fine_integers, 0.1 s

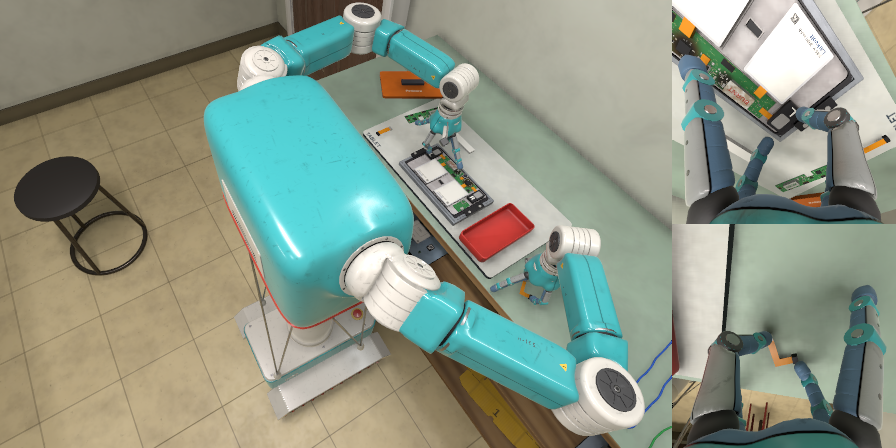R 430 -342 18, 5 -3 -100, -43 -90 0, 39, tips 0 -26 122, 86 0 116, 0 26 123, -88 0 115. L 464 95 64, 1 0 -100, -100 -5 -1, 39, tips 0 27 123, 92 0 112, 0 -26 123, -93 0 111. Base. Camera -171 -426 889, 27 44 -85, 88 -48 3
42984,-34155,1825,30494,-6844,859,3934,0,-2627,12244,8621,0,11647,0,2647,12280,-8786,0,11502,46422,9484,6423,-22717,21624,-115,3948,0,2652,12326,9241,0,11192,0,-2635,12333,-9320,0,11122,0,0,0

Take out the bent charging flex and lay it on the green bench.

42987,-34162,1806,30502,-6851,862,5130,0,-3191,12337,9445,0,10959,0,3260,12339,-9533,0,10926,46428,9495,6433,-22717,21626,-115,4003,0,2691,12376,9445,0,10964,0,-2670,12343,-9640,0,10810,0,0,1
